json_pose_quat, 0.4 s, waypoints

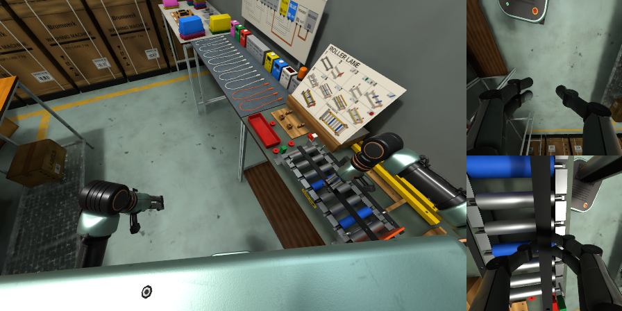R 360 -409 122, -4 11 -99, -33 94 12, 17, tips 0 -17 145, 12 17 146, -12 17 146. L 330 269 130, 21 0 -98, -15 99 -3, 36, tips 0 27 145, 12 -26 146, -12 -26 147. Base. Camera 122 -7 731, 56 -4 -83, -8 -100 0
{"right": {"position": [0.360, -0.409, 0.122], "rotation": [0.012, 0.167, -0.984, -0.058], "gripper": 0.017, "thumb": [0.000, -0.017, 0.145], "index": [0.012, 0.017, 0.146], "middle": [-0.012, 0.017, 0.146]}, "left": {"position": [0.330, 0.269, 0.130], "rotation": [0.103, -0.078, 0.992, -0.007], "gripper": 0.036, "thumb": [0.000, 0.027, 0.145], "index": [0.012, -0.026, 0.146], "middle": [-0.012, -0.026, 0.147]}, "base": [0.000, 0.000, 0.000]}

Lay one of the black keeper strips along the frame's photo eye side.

{"right": {"position": [0.361, -0.387, 0.112], "rotation": [0.001, 0.168, -0.986, -0.005], "gripper": 0.002, "thumb": [0.000, -0.002, 0.139], "index": [0.012, 0.006, 0.143], "middle": [-0.012, 0.006, 0.142]}, "left": {"position": [0.331, 0.270, 0.129], "rotation": [0.104, -0.074, 0.992, -0.008], "gripper": 0.035}, "base": [0.000, 0.000, 0.001]}
